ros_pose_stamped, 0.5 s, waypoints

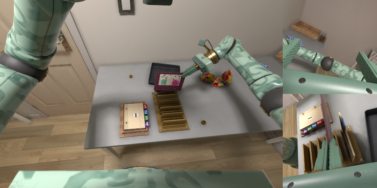R 543 -215 189, -18 77 -61, 97 2 -26, 2. L 354 -117 575, 15 -99 -7, -96 -16 23, 110. Base. Head 0 54. Camera 129 0 594, 59 0 -81, 0 -100 0
right_pose: {position: {x: 0.5434, y: -0.2147, z: 0.1894}, orientation: {x: -0.665, y: -0.601, z: -0.213, w: 0.388}}
right_gripper: {position: 0.0021}
left_pose: {position: {x: 0.3538, y: -0.1172, z: 0.5749}, orientation: {x: 0.607, y: -0.408, z: 0.462, w: 0.502}}
left_gripper: {position: 0.1100}
base: {forward: 0.0000, left: 0.0000, turn_left: 0.000}
head: {pan: -0.002, tilt: 0.942}

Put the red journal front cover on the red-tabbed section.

right_pose: {position: {x: 0.4796, y: -0.1555, z: 0.1985}, orientation: {x: -0.743, y: -0.350, z: -0.256, w: 0.510}}
right_gripper: {position: 0.0039}
left_pose: {position: {x: 0.3537, y: -0.1174, z: 0.5749}, orientation: {x: 0.607, y: -0.408, z: 0.462, w: 0.501}}
base: {forward: 0.0002, left: -0.0001, turn_left: 0.000}
